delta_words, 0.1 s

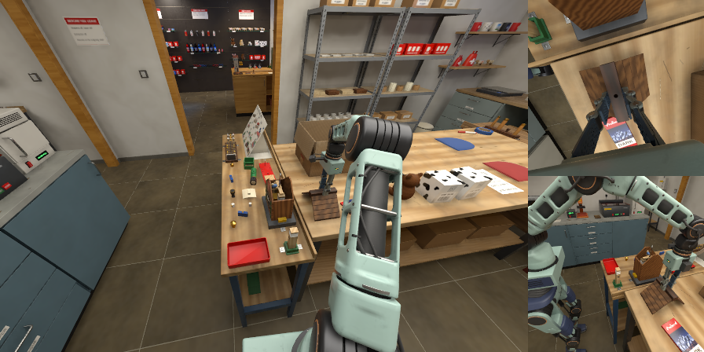R 285 585 640, 0 100 0, -17 0 98, 29. Base. Camera 739, 0 62 78, 100 0 0

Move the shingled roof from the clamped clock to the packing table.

R up 1 open 40 B500500500
